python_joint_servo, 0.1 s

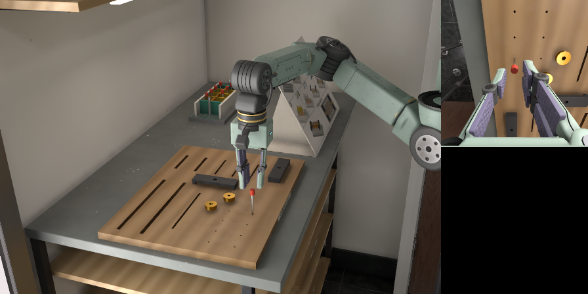R joints 49 112 -78 107 -65 95 -12, 669 71 114, 0 0 -100, 96 -29 0, 24. Torso joints 615. Base. Camera 661 1135 690, 7 -91 -42, -100 -6 -3
arm.servo_j([0.854, 1.956, -1.353, 1.863, -1.138, 1.657, -0.209])
arm.gripper.move(0.024)
torso.move(0.615)
base.move(0.000, 0.000, 0.000)

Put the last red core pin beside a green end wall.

arm.servo_j([0.858, 1.945, -1.358, 1.875, -1.144, 1.644, -0.205])
arm.gripper.move(0.019)
